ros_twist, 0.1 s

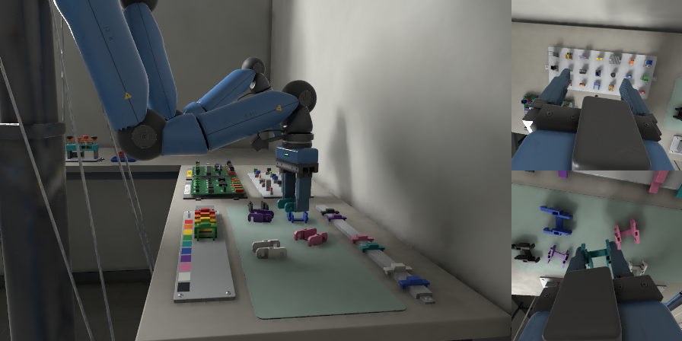R 489 -102 65, 1 0 -100, 41 -91 0, 45. L 492 391 181, 39 16 -91, 3 -99 -16, 94. Base. Camera 368 -916 278, 4 98 -17, 100 -4 2

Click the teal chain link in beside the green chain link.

right_twist: {linear: {x: -0.178, y: -0.073, z: 0.004}, angular: {x: 0.00, y: 0.01, z: 1.34}}
right_gripper: {position: 0.036}
left_twist: {linear: {x: 0.000, y: 0.000, z: 0.000}, angular: {x: 0.00, y: 0.00, z: 0.00}}
left_gripper: {position: 0.094}
cmd_vel: {linear: {x: 0.000, y: 0.000}, angular: {z: 0.00}}
